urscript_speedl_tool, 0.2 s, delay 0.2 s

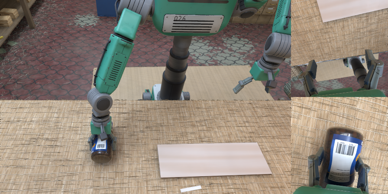R -126 739 400, 1 94 -34, -100 0 -5, 75. L 461 558 569, 0 100 0, -100 0 -8, 116. Base. Camera 856, 4 73 68, 100 -6 0

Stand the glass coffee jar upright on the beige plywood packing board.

speedl(in_tool([0.008, 0.001, -0.018, -0.02, -0.01, 0.03]), a=5) # right
rq_move(111) # right
speedl(in_tool([0.000, 0.000, 0.000, 0.00, 0.00, 0.00]), a=5) # left
rq_move(0) # left
set_base([0.000, 0.000, 0.00])
